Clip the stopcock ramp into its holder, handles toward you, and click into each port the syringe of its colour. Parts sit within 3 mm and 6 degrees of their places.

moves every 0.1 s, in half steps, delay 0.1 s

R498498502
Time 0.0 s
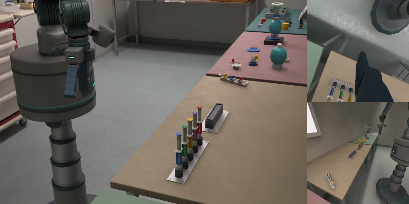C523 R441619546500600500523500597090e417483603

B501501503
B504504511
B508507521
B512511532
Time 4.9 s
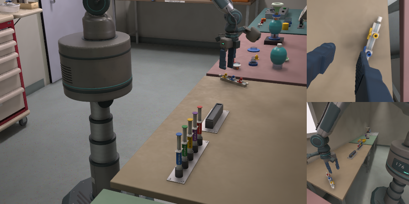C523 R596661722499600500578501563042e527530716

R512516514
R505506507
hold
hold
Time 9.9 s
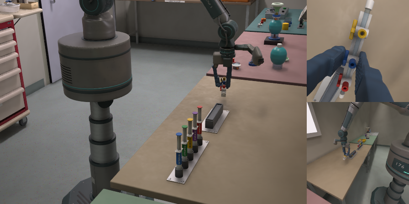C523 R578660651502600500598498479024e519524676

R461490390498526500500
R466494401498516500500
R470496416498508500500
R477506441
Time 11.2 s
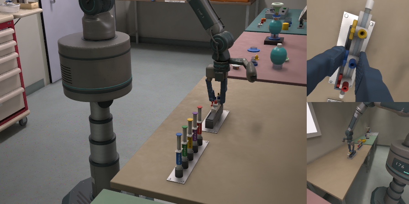C523 R568665620502600499593498462024e512530657

R491498491
R491498491
R491498491
R491498491498502500500
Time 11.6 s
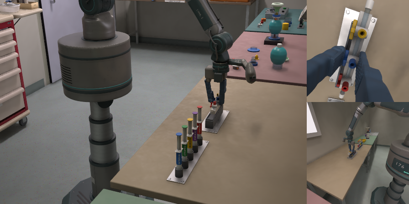C523 R567665618502600499593498462024e511530656

R491498491
R491500493
R491500491500500498500
R491500491
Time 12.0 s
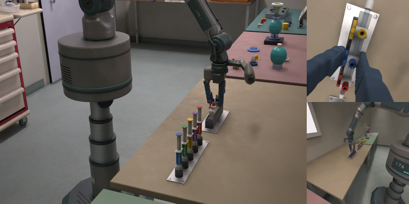C523 R565665616502600498592497461024e511530655

R491500491
R491500493
R493500493
R493502495
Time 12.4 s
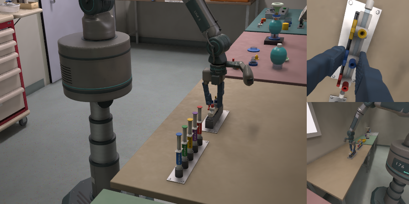C523 R564666614503600499592497461024e510531653

R495504495
R496506498
R496508500
R496508501
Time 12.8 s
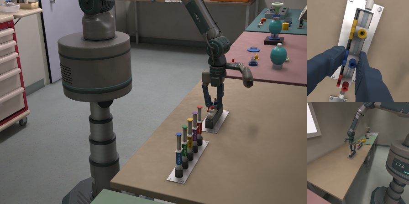C523 R563668614503600499592497461024e510532652

R498508502498500498500
R498510502
R498514500
R498520500
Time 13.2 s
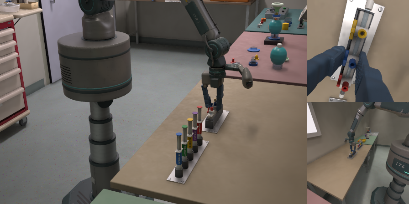C523 R563669614504600498592496461024e510533652

R498524500
R498530500
R498534502
R500498500500500500500
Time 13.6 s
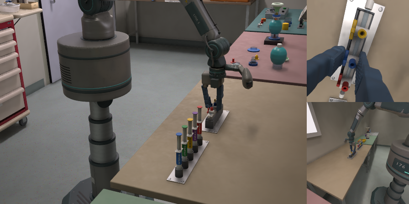C523 R563669614503600498592496461024e510534652

hold
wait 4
R498496500
R498494500
hold
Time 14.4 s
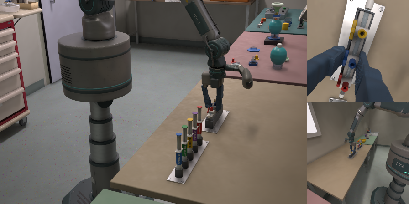C523 R563669614503600499592496461024e510533652

hold
R498494500498500500515
hold
R498496502500500500500
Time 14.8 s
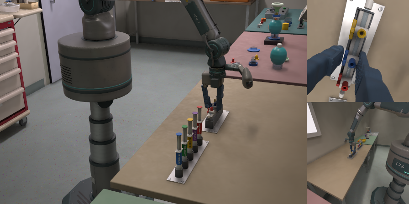C523 R563669613504600498592496461036e510533652

hold
R498488500
R500470498
R500452496500500500488
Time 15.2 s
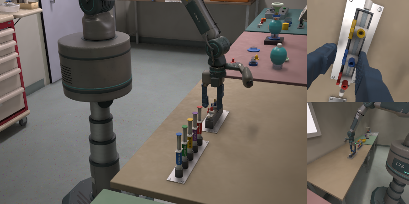C523 R564668614503600498592496461039e510532653

R495444495
R480448479496498498500
R462460453490494497500
R446476433480480496500
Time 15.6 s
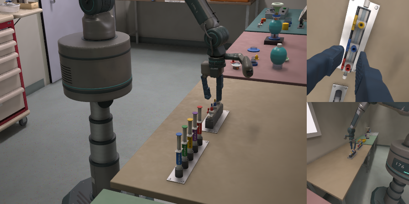C523 R561657610505600496593494463027e507524653

R439490424470460496500
R441498426466444496500
R450500433467438494500
R453500438467438492500
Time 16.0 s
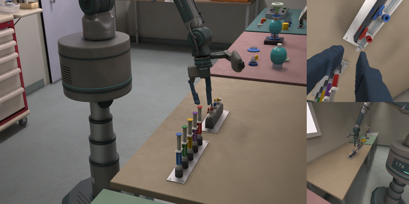C523 R549655594513597477599486497027e499518649

R455500440469438490500
R457502442471442490500
R460502447473446489500
R462502449475448487500
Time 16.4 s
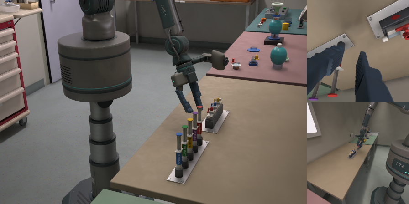C523 R540656581533588466588484544027e490517642

R460500447474446483500
R457500440472444478500
R452504432469446476500
R451506425467450476500
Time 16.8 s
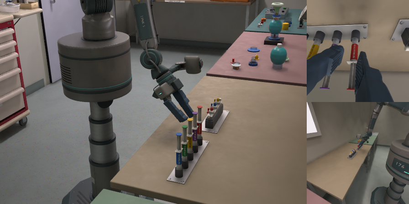C523 R531656568558575468560488579027e476522629

R451510423470464480500
R457512424476480485500
R472516434485492490500
R488518448492500497500
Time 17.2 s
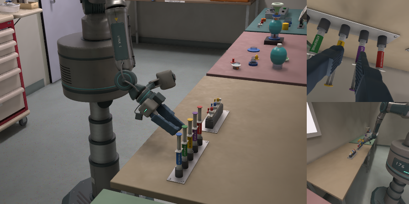C523 R521660551574560471538499593027e461536616

R502516468
R510510485
R507504495
hold
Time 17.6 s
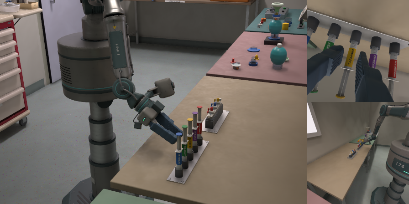C523 R522663545575559469538500593027e459544613

R500496502
hold
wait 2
R501498504
R503498504
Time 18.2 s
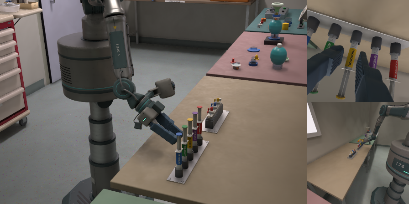C523 R522663544574559469538500592027e460544613

hold
hold
R502500500
R513508496500500498500
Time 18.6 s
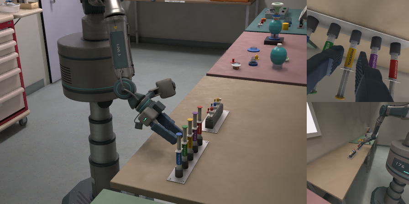C523 R522663545574559469538500592027e460544614

R526516489
R536520486
R538516485
R530510488
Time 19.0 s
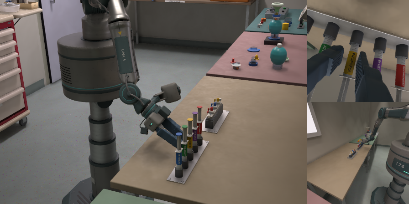C523 R528668542575559469538500592027e463550613

R517504490
R506500497
R502498500
hold
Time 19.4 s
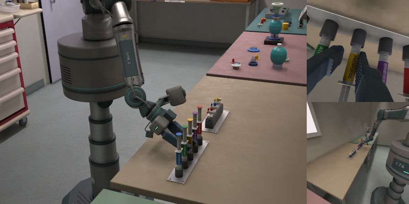C523 R532669539575559469538500592027e465554613

R500498502500502500481
hold
hold
hold
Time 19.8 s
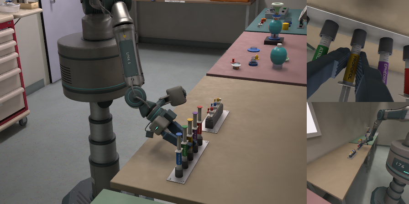C523 R532669539575559469539500592015e465554613

hold
hold
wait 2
R500476504
R500456504
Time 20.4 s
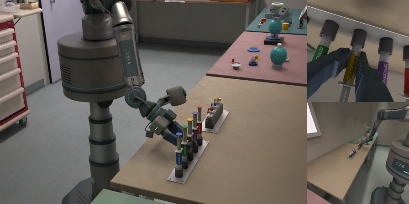C523 R532669539575559469539500592015e465554613

R495440505
R487438510500498500500
R469450518
R458466533
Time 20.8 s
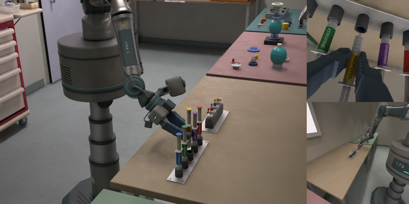C523 R530658540575559468539500592015e464544615

R471476557
R496478582
R526480602
R544478612500498500500
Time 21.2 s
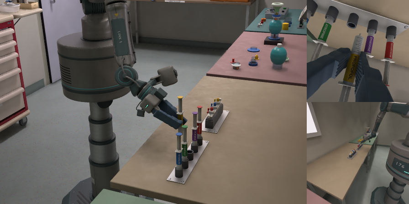C523 R525652551575558469539500592015e462532618

R552480615500496500500
R554480614
R555480612500496500500
R555480612
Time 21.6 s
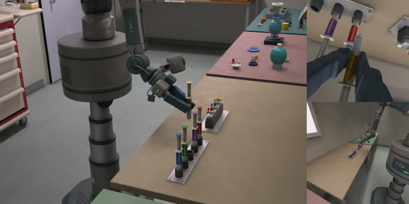C523 R534649572575558469538500593015e472522627

R557480612
R557480612500496500500
R557482610
R559486606
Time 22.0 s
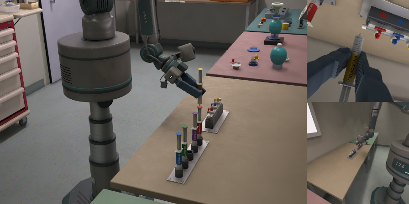C523 R548644600575559470536501593015e484515639

R564492599
R566498587
R556506567
R540512549500498500500
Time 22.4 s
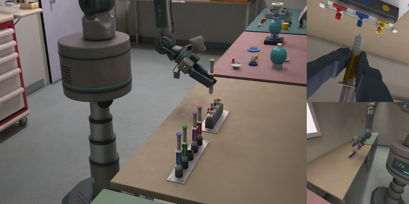C523 R562643621576559471536501593015e498513653

R521518527
R507520511
R500512502
hold
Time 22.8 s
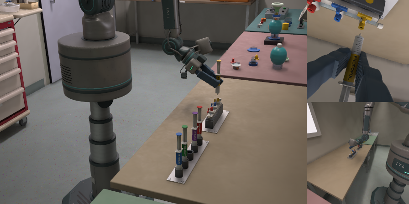C523 R569647628576559471535501594015e504516658

hold
hold
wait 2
R494496497
hold
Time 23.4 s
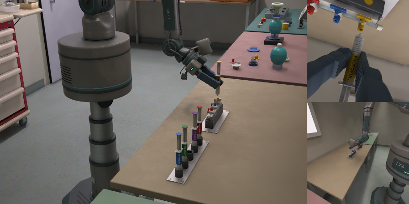C523 R569648628576559471535501594015e504517658

hold
hold
hold
R500500500500500498500
R500502498
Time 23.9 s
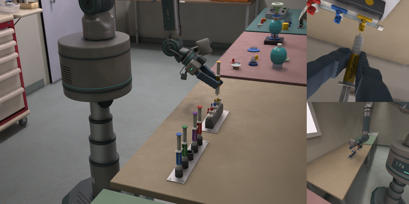C523 R569648628576559471535500594015e504517657

R500506498
R500506498500500498500
R500508500
R498508500
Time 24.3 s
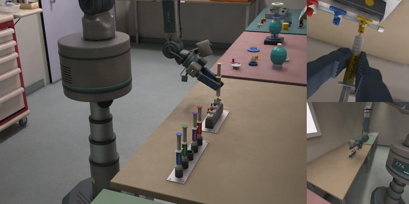C523 R569649627576558472535500594015e505519656

R496508501
R496508501
R498508500
R498508500
